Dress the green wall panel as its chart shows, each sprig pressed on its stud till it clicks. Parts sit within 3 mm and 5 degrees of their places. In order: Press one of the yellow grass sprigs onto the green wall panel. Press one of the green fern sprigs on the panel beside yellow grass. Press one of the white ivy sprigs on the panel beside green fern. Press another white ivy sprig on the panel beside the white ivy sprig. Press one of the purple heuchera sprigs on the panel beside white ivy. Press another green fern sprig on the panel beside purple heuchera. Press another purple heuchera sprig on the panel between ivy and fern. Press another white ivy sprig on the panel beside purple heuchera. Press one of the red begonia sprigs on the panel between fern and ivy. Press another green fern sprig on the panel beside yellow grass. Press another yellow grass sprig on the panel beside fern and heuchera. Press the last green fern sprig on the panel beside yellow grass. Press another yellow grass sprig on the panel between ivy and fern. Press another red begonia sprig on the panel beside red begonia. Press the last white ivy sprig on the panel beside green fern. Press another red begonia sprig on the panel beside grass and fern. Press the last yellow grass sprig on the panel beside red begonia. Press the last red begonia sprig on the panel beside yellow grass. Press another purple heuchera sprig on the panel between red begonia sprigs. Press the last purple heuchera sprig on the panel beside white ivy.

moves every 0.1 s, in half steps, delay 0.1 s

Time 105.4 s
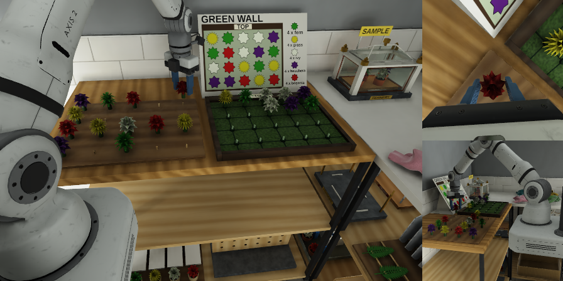C539 R478604452500600500579500438052e456492379

R566424474
R585450466
R599476461
R604492459
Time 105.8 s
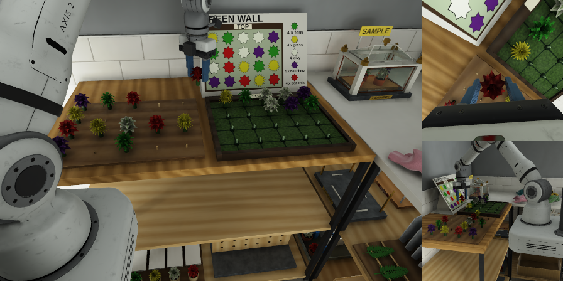C539 R495592446500600500579500439052e463487372

R606496460
R604500459
R602504458
R593510463
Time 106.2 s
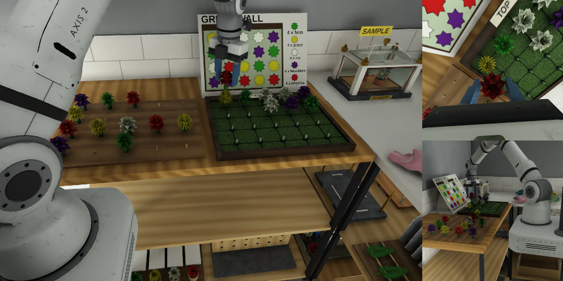C539 R515592438499600500579501439052e471489369

R579518469
R560522478
R541520484
R520512490
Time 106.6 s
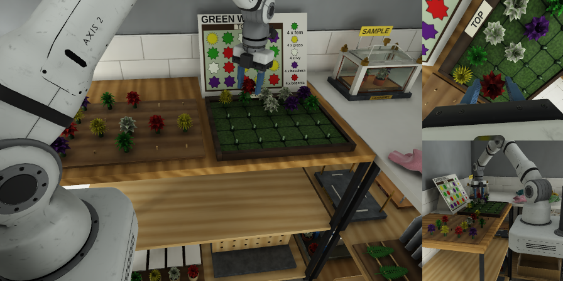C539 R532596432499600500579501439052e481494367

R506504496
R500500500
hold
R500504500
R500526500
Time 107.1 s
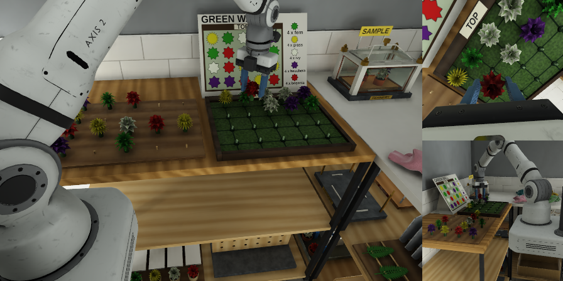C539 R532597432500600500579500439052e482494367

R499548502
R499552502
R498542499
R499530497
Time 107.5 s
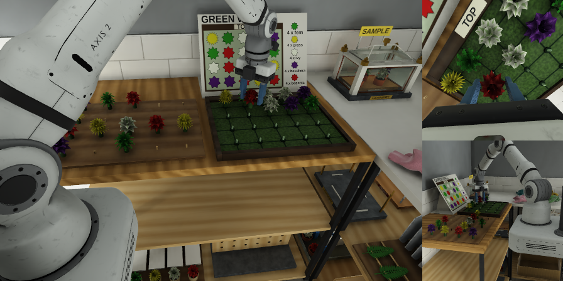C539 R532606432500600500579500439052e484499370

R500524500
R502530501
R500536500
R500526500
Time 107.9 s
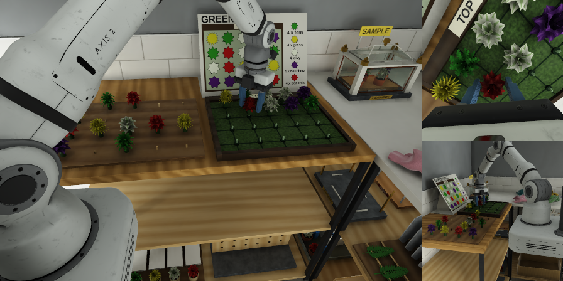C539 R532612432500600500579500439052e485501371

R500522500
R500510500
R500498500
R500494500
